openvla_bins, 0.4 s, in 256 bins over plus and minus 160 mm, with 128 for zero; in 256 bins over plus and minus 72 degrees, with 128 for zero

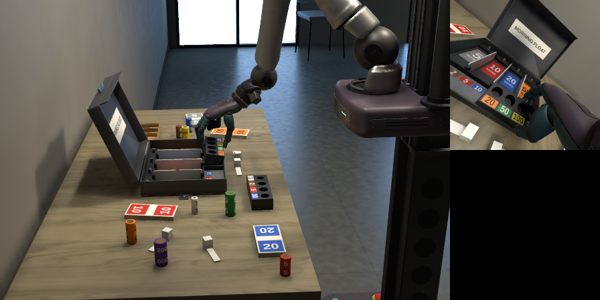R -31 -22 1736, -14 93 34, -99 -12 -10, 46, tips 14 17 124, 23 78 125, 6 78 125, -10 43 56, -22 42 51. Base. Camera 671, -1 -93 -37

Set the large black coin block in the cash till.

124 138 131 129 134 114 84 128 128 128 128 128 128 128 128 128 128 128 128 128 128 128 128 128 128
